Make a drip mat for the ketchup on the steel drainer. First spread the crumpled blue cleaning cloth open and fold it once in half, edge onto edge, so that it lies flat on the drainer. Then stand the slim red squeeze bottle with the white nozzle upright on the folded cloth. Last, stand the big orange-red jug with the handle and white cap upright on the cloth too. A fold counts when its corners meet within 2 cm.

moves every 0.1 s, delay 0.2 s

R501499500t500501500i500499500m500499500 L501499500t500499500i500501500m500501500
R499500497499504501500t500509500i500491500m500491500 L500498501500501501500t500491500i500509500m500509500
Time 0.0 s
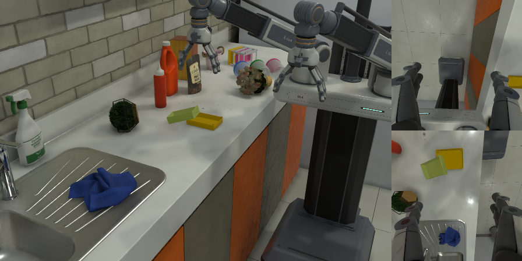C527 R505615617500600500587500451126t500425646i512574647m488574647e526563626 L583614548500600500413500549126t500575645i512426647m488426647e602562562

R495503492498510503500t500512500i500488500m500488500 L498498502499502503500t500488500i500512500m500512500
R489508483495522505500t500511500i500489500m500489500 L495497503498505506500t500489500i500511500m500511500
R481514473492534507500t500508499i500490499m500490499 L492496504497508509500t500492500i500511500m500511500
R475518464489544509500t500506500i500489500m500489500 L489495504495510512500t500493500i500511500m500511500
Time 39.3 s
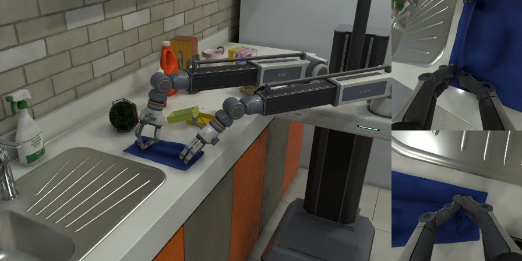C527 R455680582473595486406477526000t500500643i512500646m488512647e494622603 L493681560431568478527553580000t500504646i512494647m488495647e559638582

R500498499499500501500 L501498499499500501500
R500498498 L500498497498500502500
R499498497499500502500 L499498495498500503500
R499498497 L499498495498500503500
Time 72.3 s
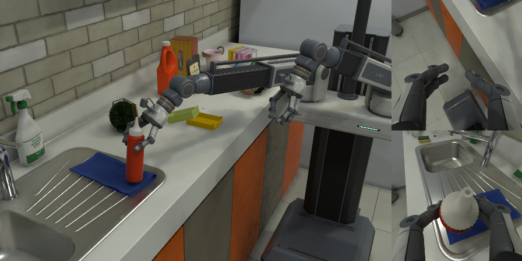C527 R451651533436561453438496578040t500471645i512524646m488531646e510615577 L569638554454585474452501588031t500525646i512477647m488477647e617595582

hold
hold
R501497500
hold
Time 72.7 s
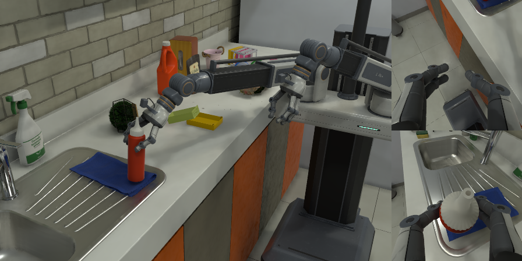C527 R452652533437564455438494578040t500471645i512524646m488531646e510615577 L569638554454585474452501588031t500525646i512477647m488477647e617595582

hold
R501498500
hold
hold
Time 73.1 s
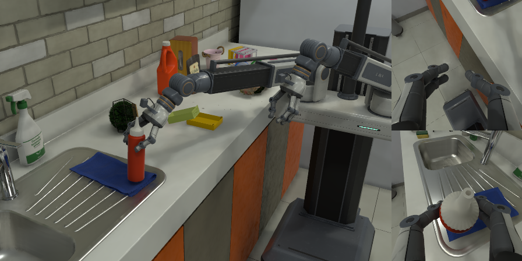C527 R452651533437564455438494578040t500471645i512524646m488531646e510615577 L569638554454585474452501588031t500525646i512477647m488477647e617595582

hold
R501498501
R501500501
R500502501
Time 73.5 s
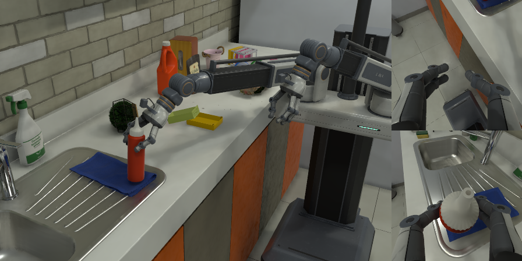C527 R452652533437564455438494578040t500471645i512524646m488531646e510615576 L569638554454585474452501588031t500525646i512477647m488477647e617595582

R501503501
R501503501
R501503501
R501503501
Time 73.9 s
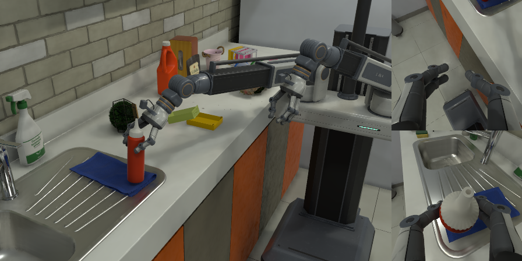C527 R451653533437564455438494578040t500471645i512524646m488531646e509616576 L569638554454585474452501588031t500525646i512477647m488477647e617595582

R501503501
R502503501
R501497500
hold
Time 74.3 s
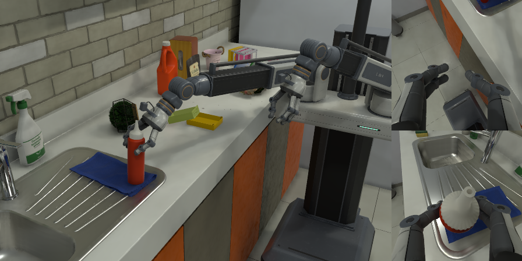C527 R451654533437563455438494578040t500471645i512524646m488531646e509617577 L569638554454585474452501588031t500525646i512477647m488477647e617595582

hold
hold
hold
hold
